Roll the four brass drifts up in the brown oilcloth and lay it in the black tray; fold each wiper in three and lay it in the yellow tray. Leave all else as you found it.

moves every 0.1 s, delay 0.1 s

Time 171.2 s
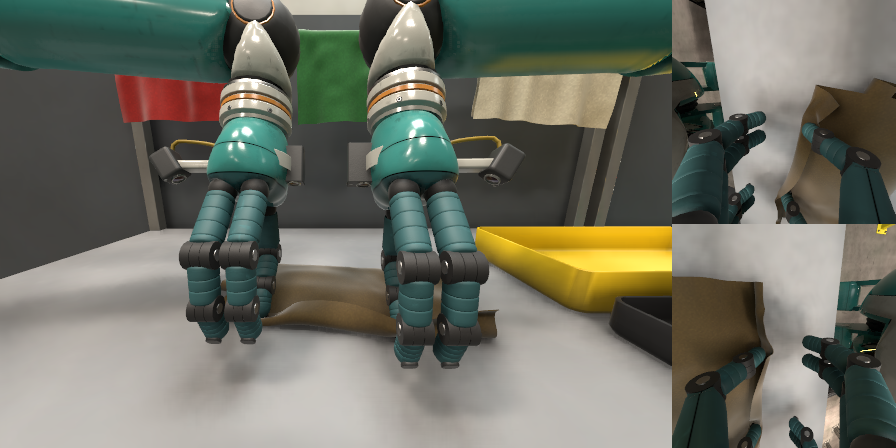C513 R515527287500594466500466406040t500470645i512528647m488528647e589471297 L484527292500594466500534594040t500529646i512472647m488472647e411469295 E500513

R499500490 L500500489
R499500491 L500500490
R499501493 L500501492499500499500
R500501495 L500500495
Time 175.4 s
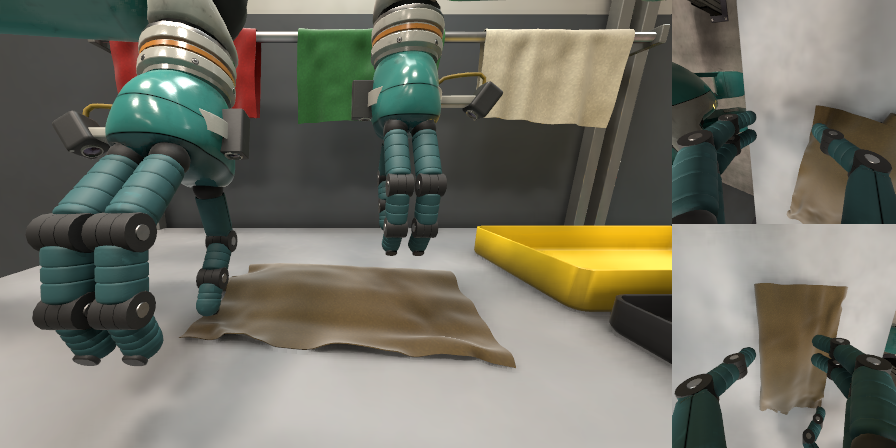C513 R517514310500600500497500400074t500454646i512545647m488545647e590459296 L477520287500596471501529596074t500546646i512455647m488455647e404464291 E500513

R500507502499503500500 L519492533511503499500
R500507501500503500500 L518497534511503499500
R500508501500503500500i500501500 L516501534511503500500m500499500
R500507501499503500500 L513504532510503500500
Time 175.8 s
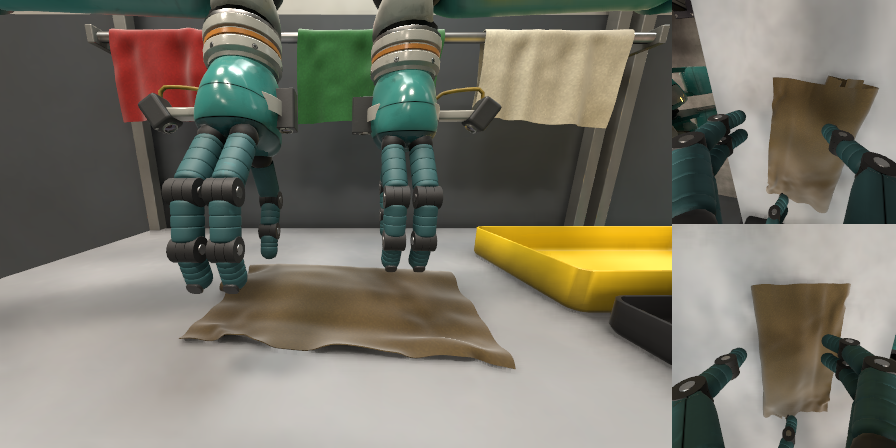C513 R517517310500600500493500400083t500449645i512549647m488550647e590461296 L484518302500599487505513599084t500551645i512450647m488451647e412461295 E500513

R500507501 L510506527508503500500
R500505500499502500500 L507506520506503499500
R500503500 L504505514504502499500
R500502500 L502503508
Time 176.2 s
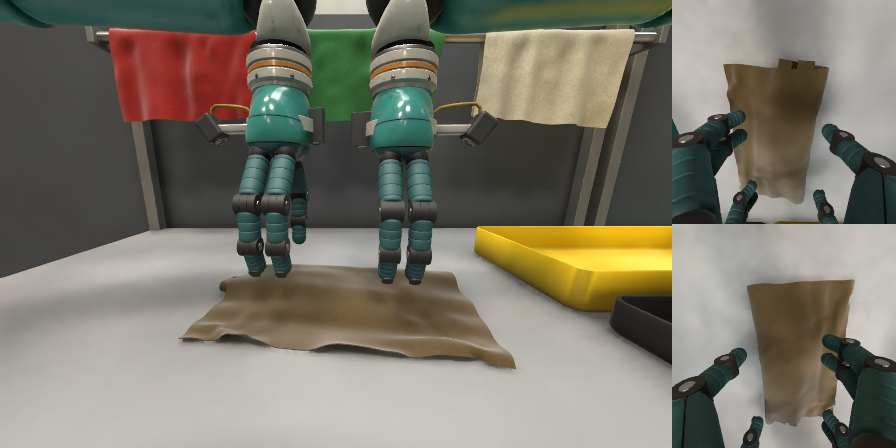C513 R517520310500600498490498401083t500449645i512550647m488550647e590462296 L488520312500600497510503599084t500551645i512450647m488450647e416462296 E500513

hold
R500500500
hold
R500500500 L499501500
R500505501 L500506500
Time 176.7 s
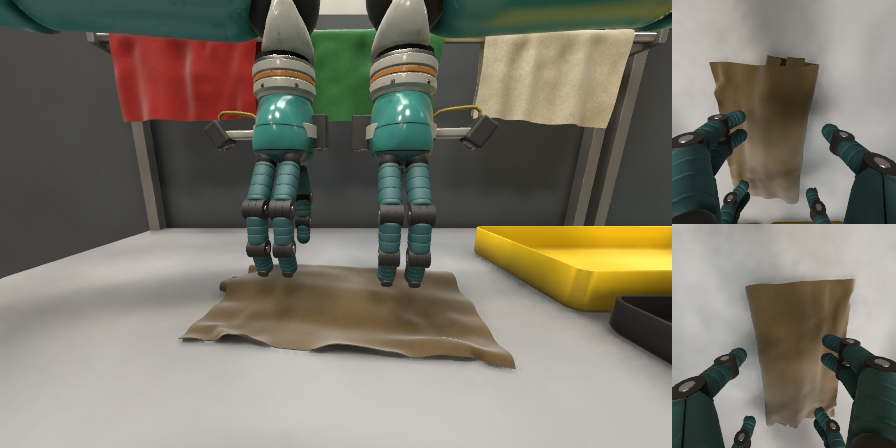C513 R517520310500600498490498401083t500449645i512550647m488550647e590463296 L488520314501600498510502599084t500551645i512450647m488450647e416462297 E500513

R500511501 L500511500
R500513501 L500513500
R500513501 L500513500
R500513501 L500513500
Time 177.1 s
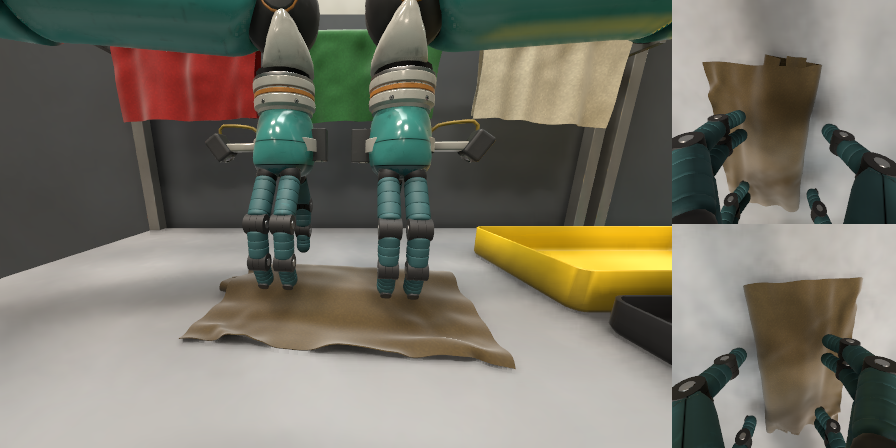C513 R517524311500600498490498401083t500449645i512550647m488550647e590465297 L488524314501600498510502599084t500551645i512450647m488450647e416464297 E500513

R500512501 L500513500
R500508500 L500508500
hold
hold
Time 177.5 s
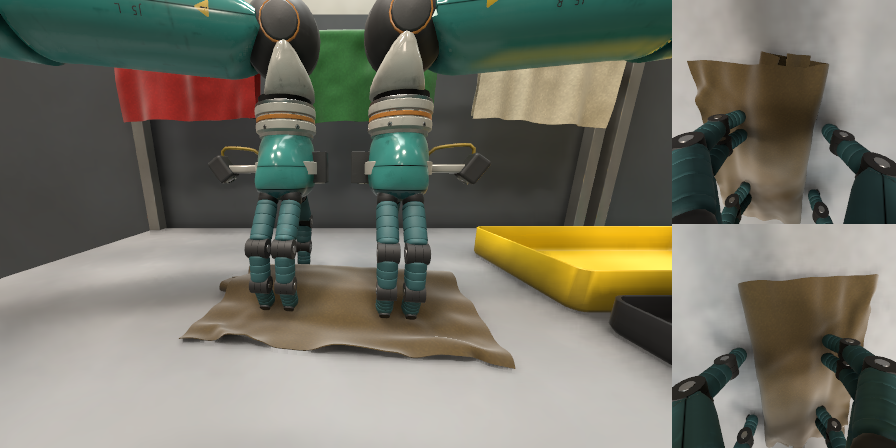C513 R517529311500600498490498401083t500449645i512550647m488550647e590467297 L488529314501600498510502599084t500551645i512450647m488450647e416467297 E500513

hold
Rt500505500i500495500m500496500 L500501500t500494500i500504500m500504500
R500501500 L500501499
R500501499i500495500m500495500 Li500505500m500504500
R500501499t500502500i500495500m500495500 L500501499i500505500m500505500
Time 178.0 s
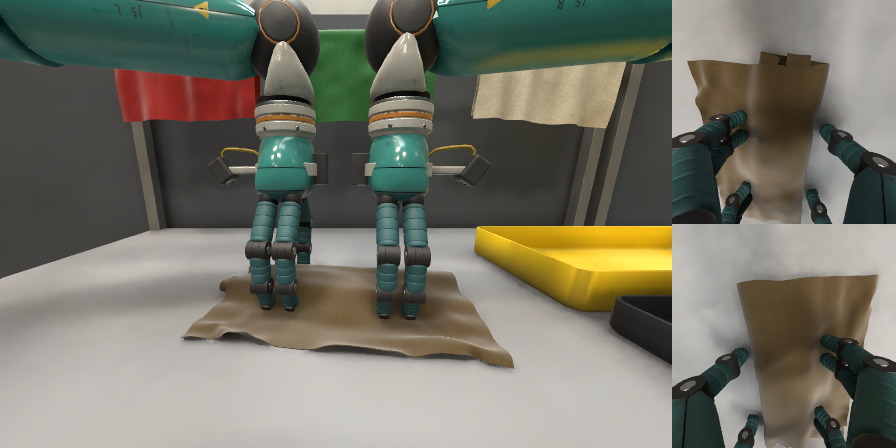C513 R517529311500600498490498401077t500453645i512547647m488548647e590467297 L488529314501600498510502599078t500547645i512453647m488453647e416467297 E500513

R500501499i500495500m500495500 Li500505500
Rt500497500i500495500m500495500 Lt500499500i500505500m500505500
Ri500495500m500495500 Lt500497500i500505500m500505500
Ri500495500m500495500 Lt500495500i500505500m500505500
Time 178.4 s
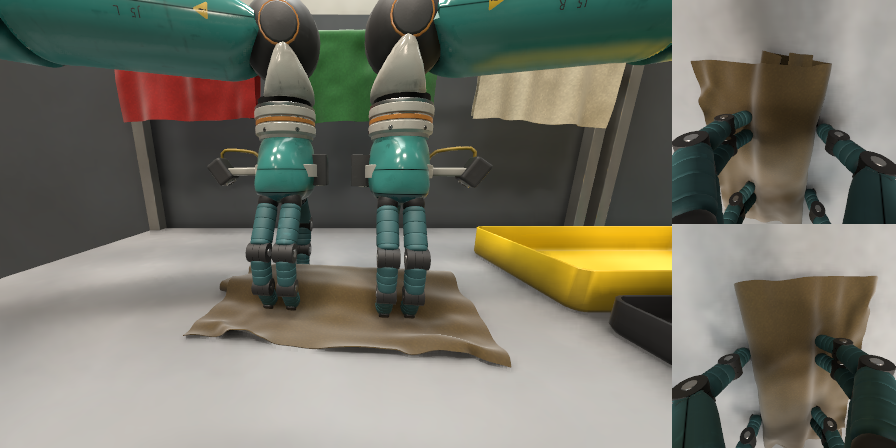C513 R517529311500600498490498401071t500454645i512541647m488542647e590468297 L488529313501600498510502599071t500545645i512458647m488457647e416467297 E500513

Ri500495500m500495500 Lt500495500i500505500m500505500
Ri500495500m500495500 Lt500495500i500505500m500505500
Ri500495500m500495500 Lt500495500i500505500m500505500
Ri500495500m500495500 Li500505500m500505500
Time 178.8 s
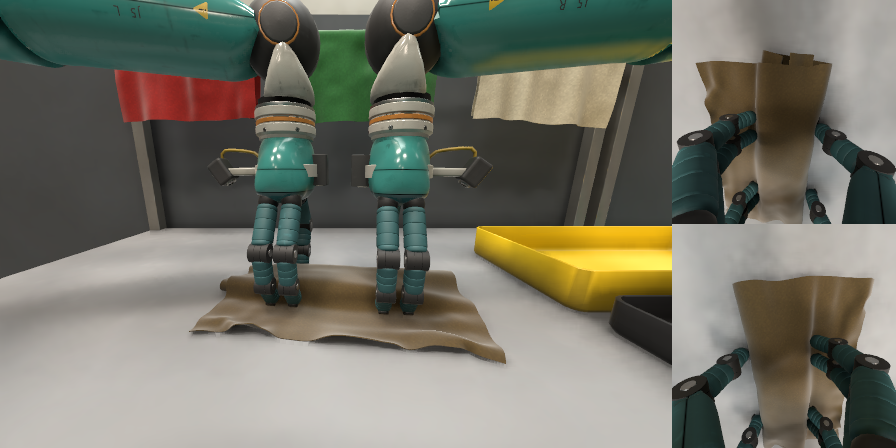C513 R517529311500600498490498401068t500452645i512536647m488537647e590468297 L488529314501600498510502599063t500542645i512463647m488462647e416467297 E500513

Ri500495500m500495500 Lt500499500i500505500m500505500
Ri500495500m500495500
Ri500495500m500495500 Lt500499500i500505500m500506500
Ri500495500m500494500 Lt500499500i500506499
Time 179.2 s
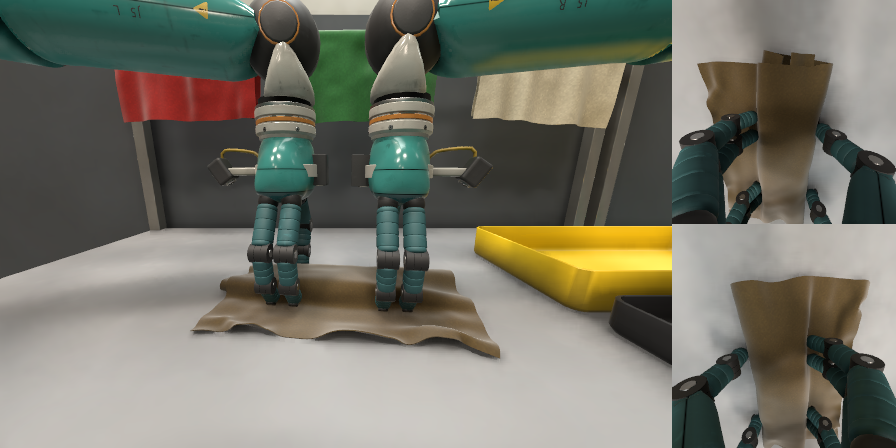C513 R517529311500600498490498401063t500451645i512531647m488532647e590468297 L488529313501600498510502599062t500544645i512464647m488464647e416467297 E500513

Ri500495500m500494500 Lt500499500m500506499
Ri500495500m500494500 Lt500499500i500506499m500506499
Ri500495500m500494500 Lt500499500m500506499
R500500501i500495500m500494500 L500499500t500499500i500505500
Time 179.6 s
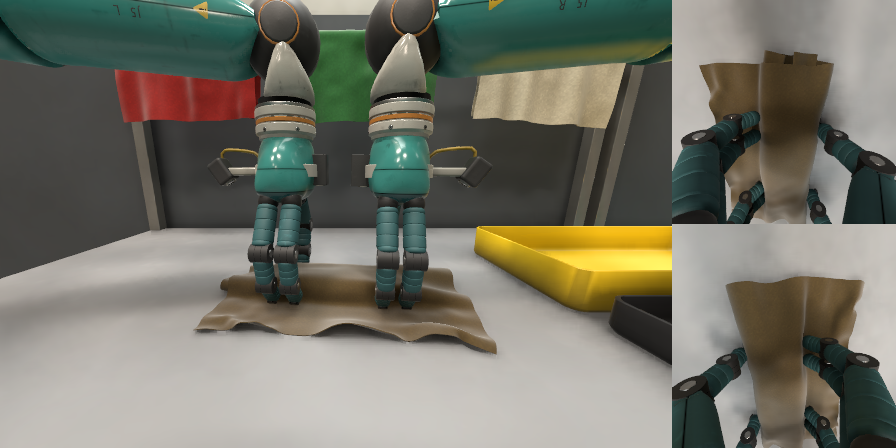C513 R517529311500600498490498401059t500451645i512527647m488528647e590468297 L488529313501600498510502600062t500545645i512466647m488467647e416467297 E500513

R500499501i500494499m500494499 L500498500t500499500i500505500m500506500
R500497501m500493499 L500496501t500499500i500505500
R500495501i500494499m500493499 L500495501i500506500m500505500
R500493500i500495500 L500494500t500499500i500506500m500506500
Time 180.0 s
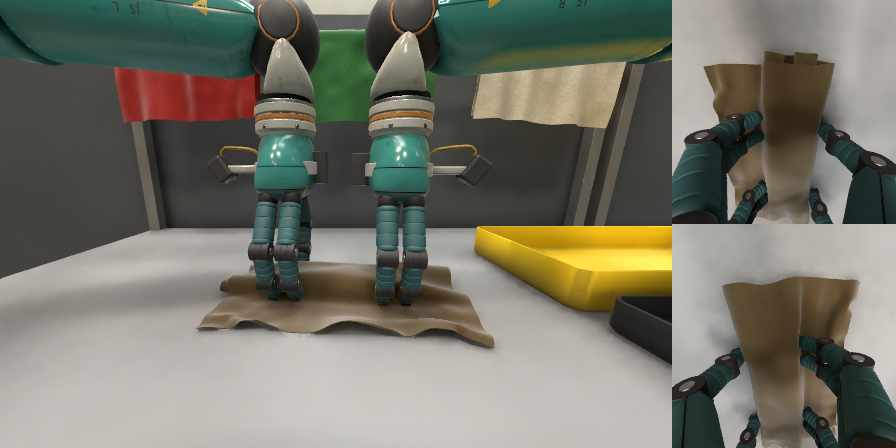C513 R517529311500600498490498401057t500450645i512523647m488525647e590467297 L488529313501600498510502599060t500547645i512469647m488470647e416467297 E500513

R500494500i500495500m500494499 L500494500i500506500m500506500
R500494500i500496500m500494500 L500494500i500506500m500506500
R500494500i500495500m500495500 L500494500i500506500m500506500
R500494500i500495500m500495500 L500494500i500506500m500506500
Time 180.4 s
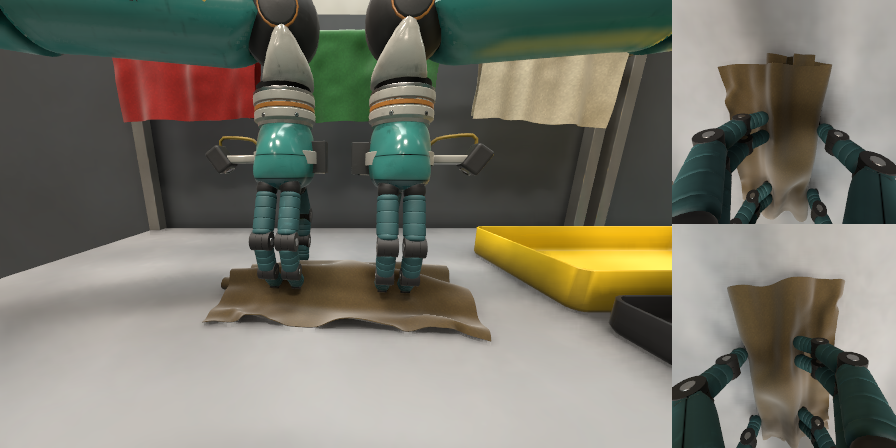C513 R517526311500600498490498401050t500451645i512517646m488518647e590466297 L488526313501600498510502600052t500546645i512476647m488477647e416465297 E500513

R500494500i500495500m500495500 L500494500i500506500m500506500
R500494500i500495500m500495500 L500495500i500506500m500506500
R500495500i500495500m500495500 L500495500i500506500m500506500
R500496500i500495500m500495500 L500496500i500506500m500506500
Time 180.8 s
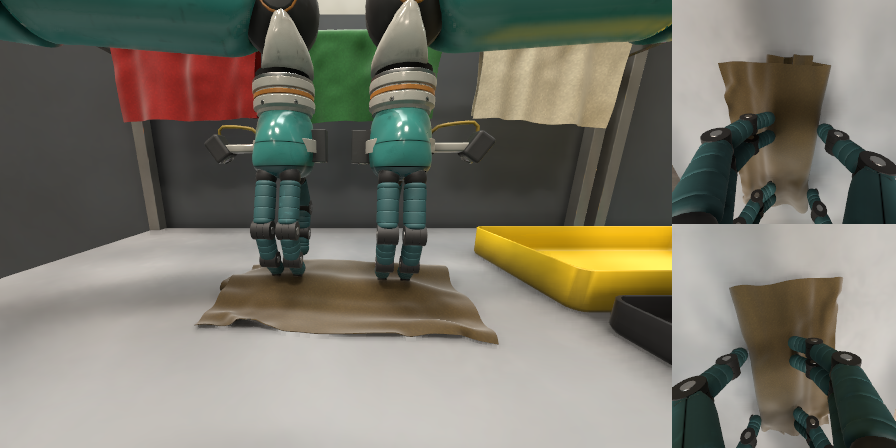C513 R517523311500600498490498401044t500451645i512512647m488512647e590464297 L488523313501600498510502599046t500546645i512483647m488484647e416464297 E500513

Ri500495500m500495500 L500497500i500506499m500506499
R500499500i500495500m500495500 Li500506499m500506499
Rt500508500i500496498m500496498 Li500506500m500506500
Rt500519499i500490495m500490495 Li500505500m500505500
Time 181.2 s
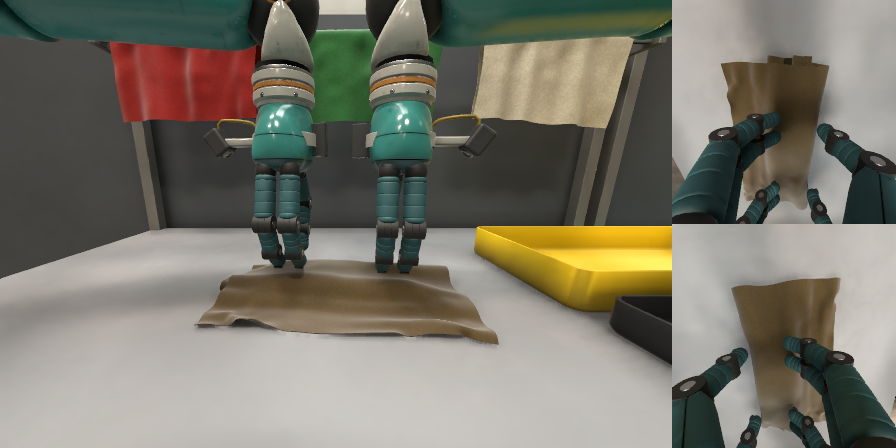C513 R517522311500600498490498401039t500451645i512506647m488507647e590464297 L488522313501600498510502599039t500546645i512490647m488491647e416464297 E500513

Rt500506500i500499500m500498500 Li500505500m500504500
Rt500505500m500501502 Lt500489499i500506497m500506497
Rt500505501 Lt500498500i500502500m500501500
Rt500505500 Lt500495500
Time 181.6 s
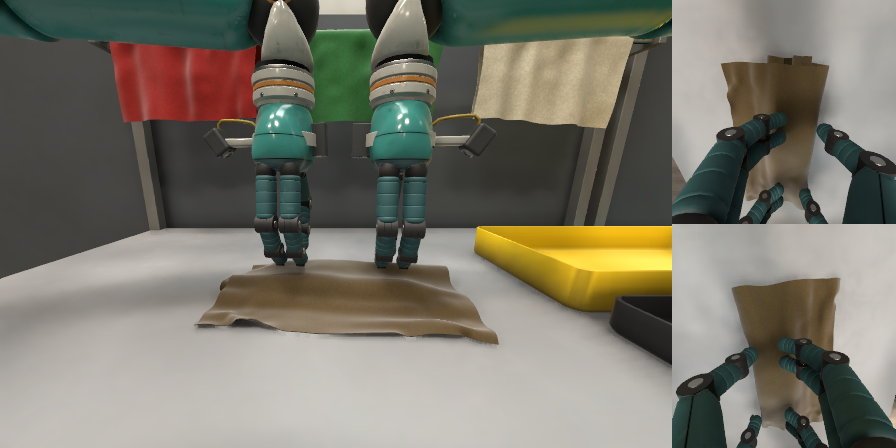C513 R517522311500600498490498401024t500462645i512503646m488503646e590464297 L488522313501600498510502599027t500541645i512497645m488497646e416464297 E500513

Rt500509500i500522501m500522500 Lt500490500i500477501m500477501
R501500501501500500500t500498500i500530501m500530500 L499500501501500500500t500497500i500471500m500471500
R502500502502499500500t500488500i500535500m500535500 L498500502502499500500t500508500i500467500m500467500
R502501502503499500500t500478500i500533500m500533500 L497501503503499500500t500520500i500466500m500466500
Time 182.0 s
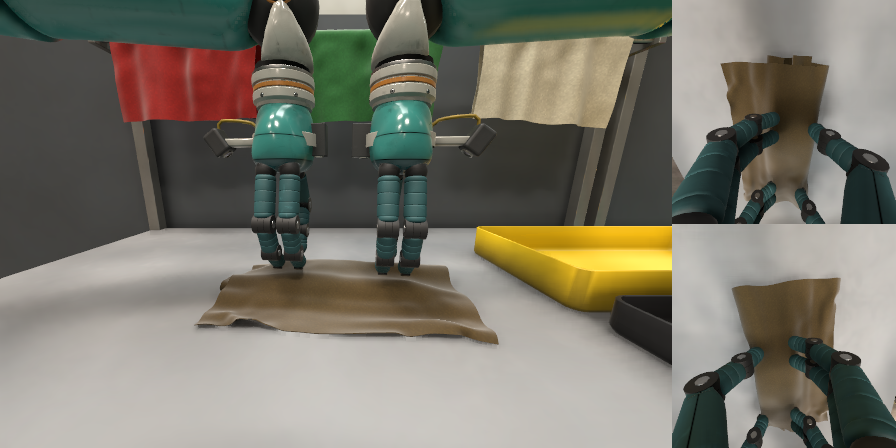C513 R517522311500600499490499401033t500469646i512519647m488519647e590464297 L488522314501600498510501599036t500535645i512481647m488482647e416464297 E500513

R503503502503499500500t500476499i500529499m500529499 L497502503503499500500t500521500i500471500m500470500
R503505502503499500500t500484499m500519499 L497505501503499500500
R502507501 L497507500i500490499m500490499
R501509500t500497500 L498509500
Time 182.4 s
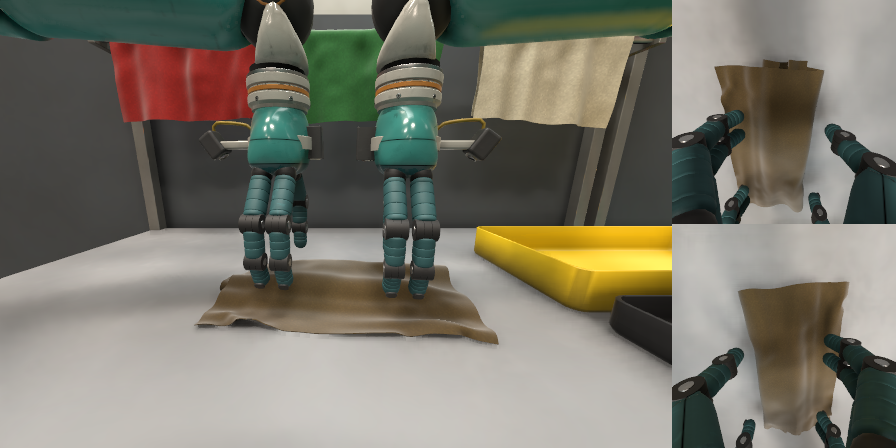C513 R518524312500600503491503400096t500443645i512556647m488556647e592464296 L487524315501600503508497600096t500558646i512444647m488444647e414464296 E500513

R501510500 L499510500
R500509500 L500510500
R500508500 L500508500
R500506500 L500505500
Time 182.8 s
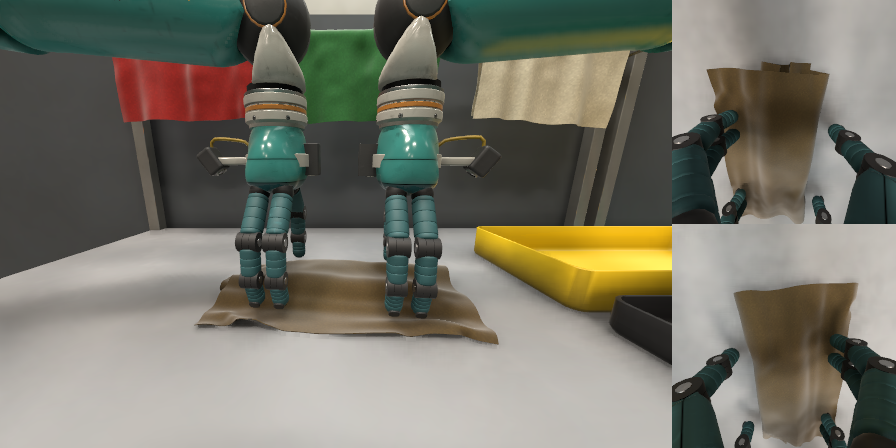C513 R518527312500600503491503400100t500441645i512558647m488558647e592466296 L486527315501600503508497600099t500559646i512442646m488442647e414466296 E500513

R500504500 L500503500
hold
hold
R500500496 L499501497
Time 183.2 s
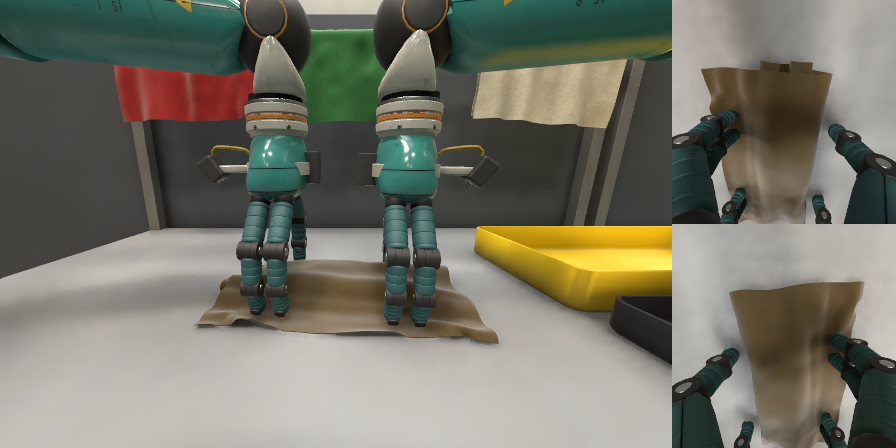C513 R518529312500600503491503400100t500441645i512558646m488558647e592467296 L486529315501600503508497600100t500559646i512442646m488442647e414467296 E500513

R500500492e501496499 L499500493e498496499
R500500491 L499500491
R500500491 L500500491
R501501492 L500500491
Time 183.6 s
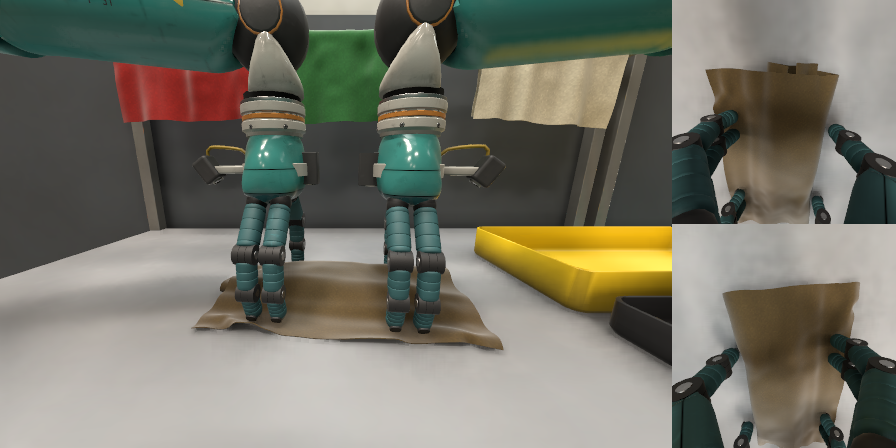C513 R518529309500600504491503400100t500441645i512558646m488558647e592466296 L486529312500600503508497600100t500559646i512442646m488442647e413466296 E500513

R500500492 L499499492
R500500495
L500501498
hold
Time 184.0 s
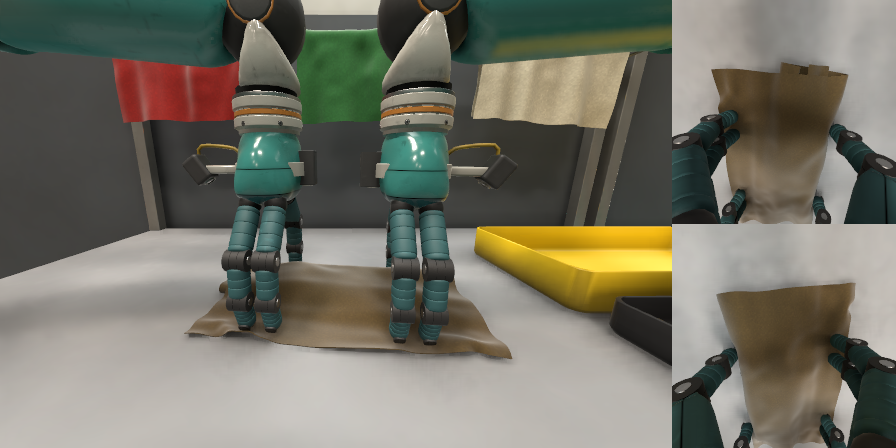C513 R518529306500600504491503400101t500440645i512558646m488558647e593466296 L486529309501600503508496600101t500560645i512442646m488442647e412466295 E500513

Rt500502500
Rt500504500i500499500m500499500 Lt500497500i500501500m500501500
R500498500t500508500i500494500m500495500 L500497500t500491500i500510500m500509500
R500494500t500506500 L499494500i500512500m500512500
R502489502i500494500m500495500 L498490502t500498500i500501500m500501500
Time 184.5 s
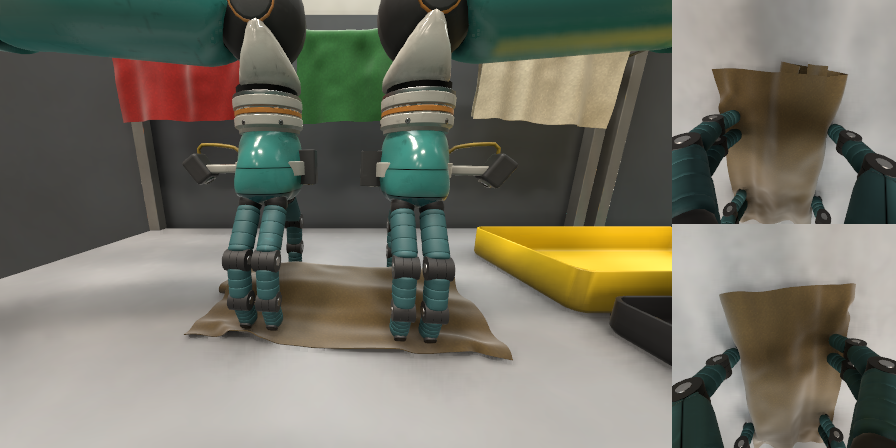C513 R518529307500600503491503400094t500444645i512555646m488555646e593466296 L486528309501600503508497600092t500556645i512447646m488447647e412466295 E500513

R504487503i500496500m500496500 L496488503t500488501i500506501m500506501
R508489506499498500500 L493489506499498500500t500500501i500503500m500503500
R513494507498496500500t500502500m500498500 L489494509498496500500t500498500
R515498508498496500500t500504501i500495501m500495501 L487497510498495500500t500499500
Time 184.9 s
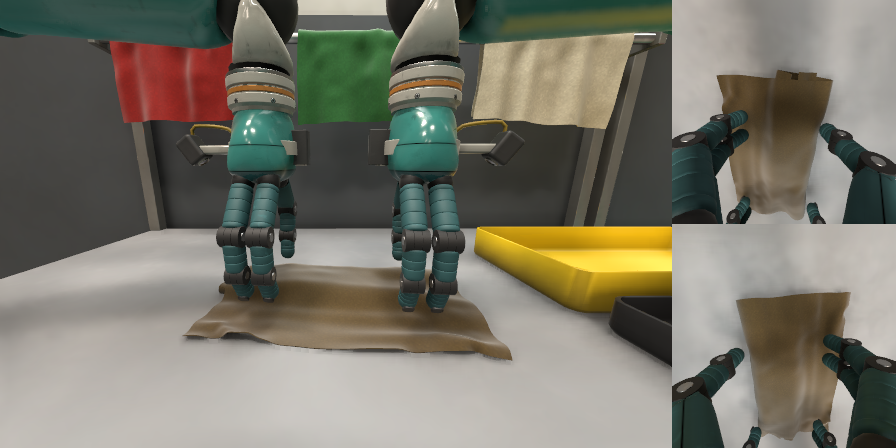C513 R522524309500600502495502400087t500447645i512550646m488551646e596464294 L483524312501600502505498600080t500551646i512454647m488453647e410463294 E500513

R516499507498496500500t500513500i500488500m500488500 L486499510498496500500m500501500
R515502506t500502500i500498500m500497500 L488502509498497500500t500492500i500507500m500507500
R513506505499498500500t500498500i500504500m500504500 L490506508499497500500t500484498i500513499m500514499
R509509503499498500500t500494500 L492509506t500498500i500502500m500502500
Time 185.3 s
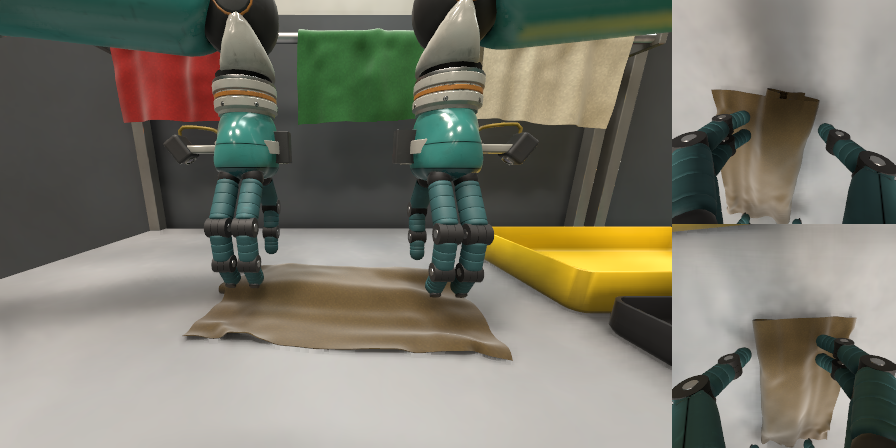C513 R528524311499600500498500400073t500454645i512544647m488544647e600464292 L478524315501600499501501600071t500545646i512457647m488457647e407464293 E500513

R505511502m500504500 L495511503t500505500i500494500m500494500
R503511501 L498511501
R501509500 L499508501i500495500m500495500
R501505500 L499505501
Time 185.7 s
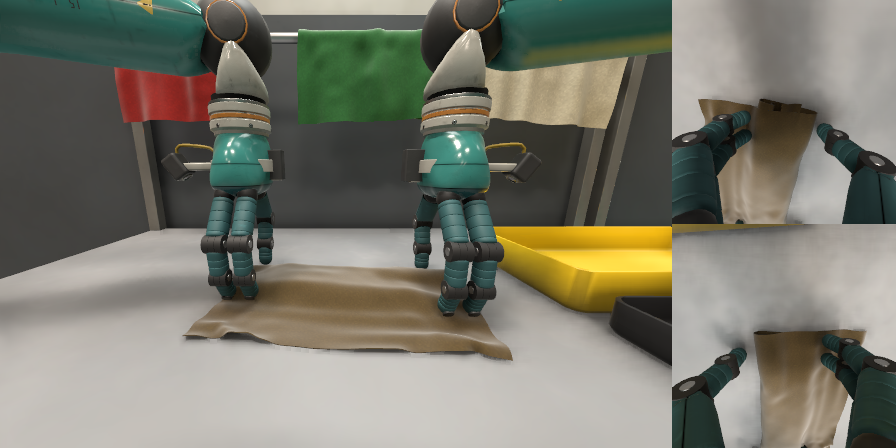C513 R530529312499600499500499400083t500449645i512550647m488550647e602466291 L476529316501600499500501600074t500546646i512455647m488455647e406466292 E500513

hold
hold
Rt500503500 Lt500499500i500501500m500501500
Rt500507500i500496500m500496500 L501500500499500500500t500495500i500505500m500505500
Rt500506500
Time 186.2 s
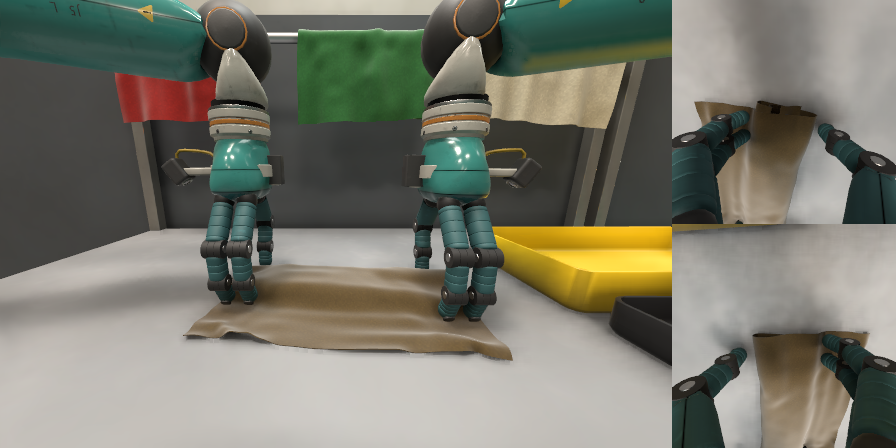C513 R530529312499600499500499400082t500451645i512550647m488549647e602467291 L476529316501600499500501600075t500547646i512455647m488455647e406466292 E500513

Rt500503500i500496500m500496500 Lt500496500i500505500m500505500
R500501501i500495500m500495500 L500501499t500496500i500505500m500505500
R499501501499500500500 L500501499499500500500t500495500i500505500m500505500
Rt500502500i500495500m500495500 Li500505500m500505500
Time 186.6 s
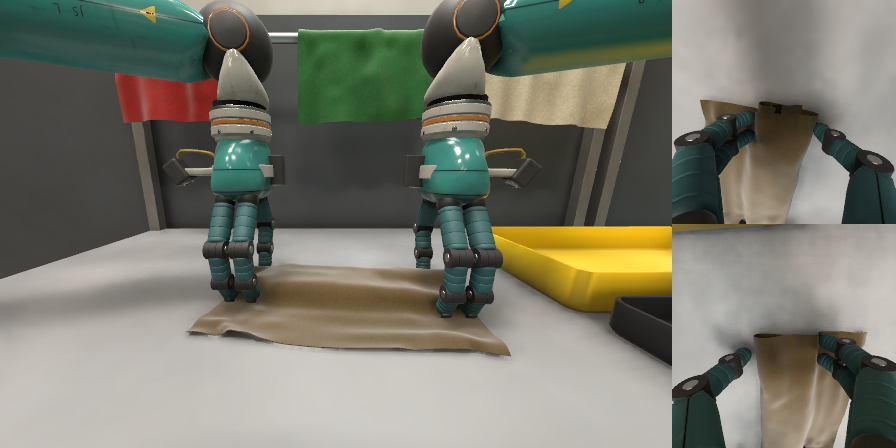C513 R530530312499600499500499400073t500455645i512545647m488544647e602467291 L476530316501600499500501600064t500541646i512461647m488459647e406467292 E500513

Rt500503500i500495500m500495500 Lt500495500i500505500m500505500
Rt500505500i500495500m500495500 L501500499t500495500i500505500m500505500
R500501500499500500500t500505500i500495500m500495500 Lt500495500i500505500m500505500
R499501500t500505500i500495500m500495500 L501501499t500495500i500505500m500505500
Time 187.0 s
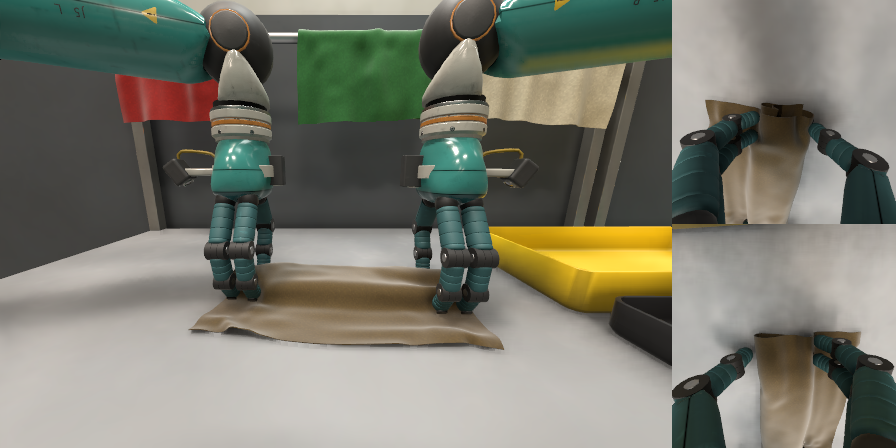C513 R530529312500600498500498400065t500457645i512540647m488539647e601467291 L476530316501600498500502600053t500535646i512466647m488463647e406467292 E500513

Rt500505500i500495500m500495500 L502501500t500495500i500505500m500505500
Rt500505500i500495500m500495500 Lt500495500i500505500m500505500
R499501500t500505500i500495500m500495500 L501500499t500494500i500505500m500506500
Rt500505500i500495500m500494500 Lt500494500i500505500m500506500
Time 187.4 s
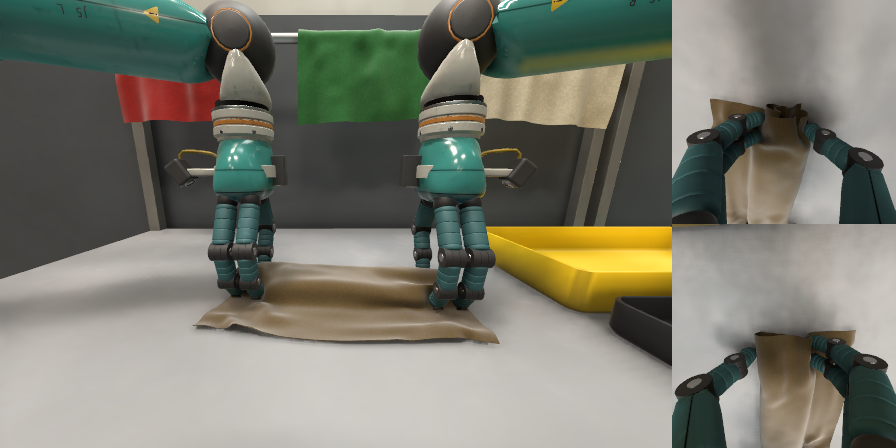C513 R529529312500600498500498400056t500461645i512534647m488534647e601467292 L477530316501600498500502600044t500530646i512472647m488467647e406467293 E500513

Rt500505500i500495500m500494500 Lt500494500i500505500m500506500
Rt500505500i500495500m500494500 Lt500494500i500505500m500506500
Rt500505500i500495500m500494500 Lt500494500i500505500m500506500
Rt500505500i500495500m500494500 Lt500494500i500505500m500506500
